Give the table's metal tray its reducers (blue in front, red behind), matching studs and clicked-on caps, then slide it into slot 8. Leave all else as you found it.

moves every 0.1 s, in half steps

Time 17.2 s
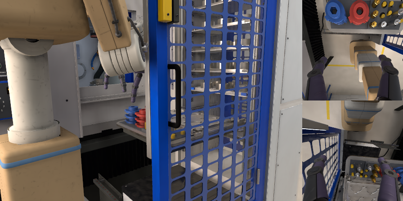C510 R494535441500600500435500576126t500426646i500574647e483496378 L459528492500600500565500424126t500575646i500426647e416441515

R500498497 L499496498
B496502497
L499498496 B487507488
R495496496 B475515477
B464522467
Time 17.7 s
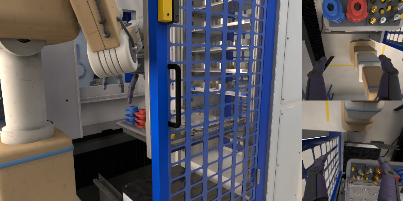C510 R490535437499600500437500578126t500426646i500574647e477496374 L457528489499600500563500422126t500575646i500426647e414441514

B456528460
L493496501 B451531455
B450531454
B451530456
B458526462
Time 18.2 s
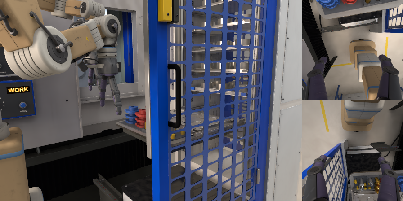C510 R464535422500600500451500587126t500426646i500574647e445496363 L440528479500600500549500413126t500575646i500426647e404441510

B467520470
B479512481
B492505492
B498501493
B498499486
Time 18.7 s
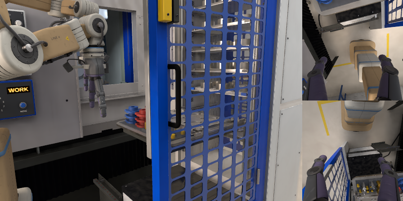C510 R458535418500600500456500590126t500426646i500574647e431496359 L437528476500600500544500410126t500575646i500426647e401441509

B496498475
B495498466
B493498458
B491497450
B489497441
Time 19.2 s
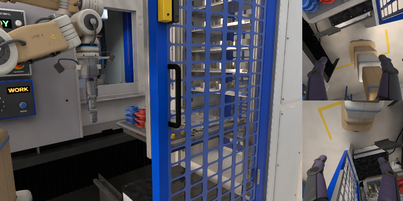C510 R457535403500600500469500595126t500426646i500574647e424496350 L444528463500600500531500405126t500575646i500426647e412441503

B488497434
B487497427
B487496424
B486496419
B485496417
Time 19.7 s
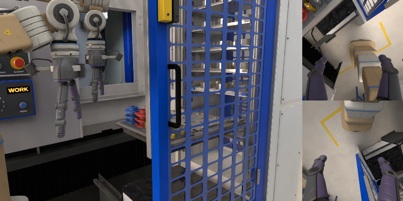C510 R450535376500600500496500600126t500426646i500574647e405496334 L455528437500600500504500400126t500575646i500426647e433441485

B484496413
B484496413
B484497412
B485497413
B485496417
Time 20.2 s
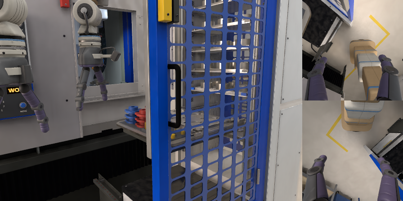C510 R434535349500600500526500596126t500426646i500574647e379496323 L457528406500600500474500404126t500575646i500426647e451441458

B486496421
B486497425
B487497428
B489497436
B490497443
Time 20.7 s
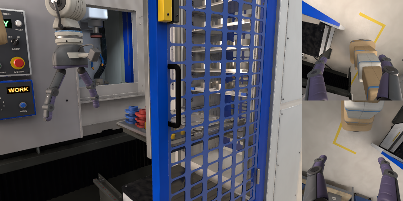C510 R416535331500600500550500587126t500426646i500574647e355496320 L452528381500600500450500413126t500575646i500426647e460441431

B491498451
B493498460
B494498468
B496499478
B498500487
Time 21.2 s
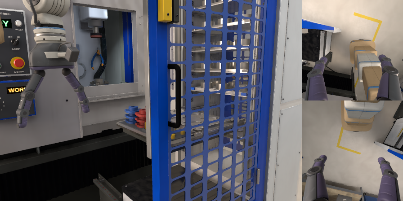C510 R405535325500600500560500580126t500426646i500574647e342496321 L448528370500600500440500420126t500575646i500426647e461441417

hold
hold
hold
hold
hold
R496496500
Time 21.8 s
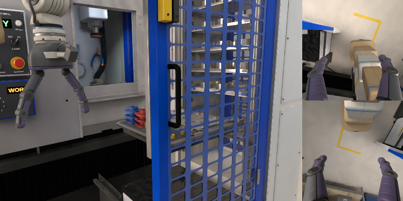C510 R405535325500600500560500580126t500426646i500574647e341496321 L448528369500600500440500420126t500575646i500426647e461441416

R497488499e503490501 Le498498496
R498480501e503480501 Le497494497
R498476501e503476503 Le496490495
R496484502e503482501
hold
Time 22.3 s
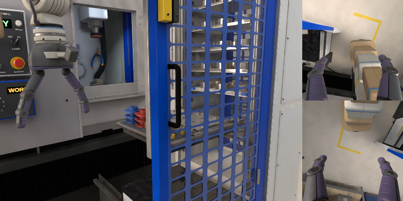C510 R405531325500600500560500580126t500426646i500574647e341493321 L448528369500600500440500420126t500575646i500426647e461439416

R497496499
hold
hold
hold
L509498529500490500500t500491500i500510500
L521500561500478500500t500488500i500512500e519496560
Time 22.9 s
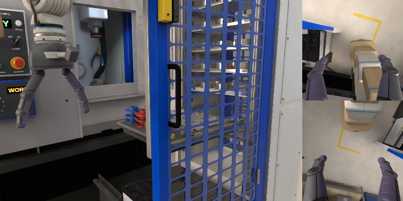C510 R405531324500600500560500580126t500426646i500574647e342492321 L448528371500600500442500419126t500572646i500429647e461439418

L531504591500466500500t500489500i500511500e523496588
L532504604500462500500t500492500i500511500
L528504608500462500500t500494500i500511500
L523504608500462500500t500495500i500511500
L518504611502462499500t500494500i500511500
